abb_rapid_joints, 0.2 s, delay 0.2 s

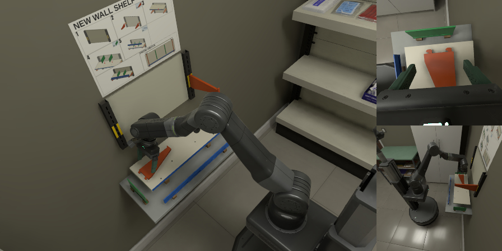R joints -24 47 63 22 63 -75, 629 272 884, 0 37 -93, 100 0 0, 97. Torso joints 377. Base. Camera -109 535 1858, 56 -41 -72, -68 -72 -13
MoveAbsJ [-24.3,47.3,62.5,22.1,62.7,-74.5], vmax, fine, tool0;
g_MoveTo 96.5;
Set_torso [377.0];
Set_base [0.0,0.0,0.0];

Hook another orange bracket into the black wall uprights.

MoveAbsJ [-20.3,49.3,64.3,38.7,59.5,-88.1], vmax, fine, tool0;
Set_base [0.1,0.0,0.0];
